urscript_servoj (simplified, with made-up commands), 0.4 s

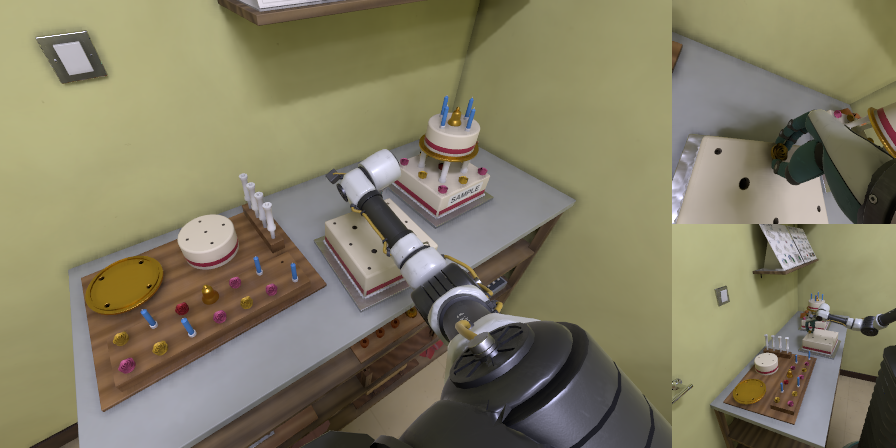R joints 25 36 72 15 -67 29, 521 -564 120, 0 0 -100, 79 -62 0, 20, tips 15 29 124, 24 64 125, 6 63 125, -10 42 56, -22 42 51. Torso joints 451. Base. Head -41 44. Camera 54 -60 717, 54 -47 -70, -66 -76 0
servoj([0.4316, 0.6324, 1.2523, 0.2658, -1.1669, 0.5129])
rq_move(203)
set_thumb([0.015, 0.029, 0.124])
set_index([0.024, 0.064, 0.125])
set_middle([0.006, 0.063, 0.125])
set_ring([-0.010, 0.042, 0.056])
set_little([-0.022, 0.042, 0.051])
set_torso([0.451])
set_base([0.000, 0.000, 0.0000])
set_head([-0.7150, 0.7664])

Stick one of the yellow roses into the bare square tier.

servoj([0.4330, 0.6205, 1.2244, 0.2558, -1.1395, 0.5086])
rq_move(242)
set_thumb([0.017, 0.041, 0.121])
set_index([0.023, 0.057, 0.123])
set_middle([0.006, 0.057, 0.123])
set_little([-0.021, 0.041, 0.052])
set_base([0.000, 0.000, -0.0001])
set_head([-0.7139, 0.7660])
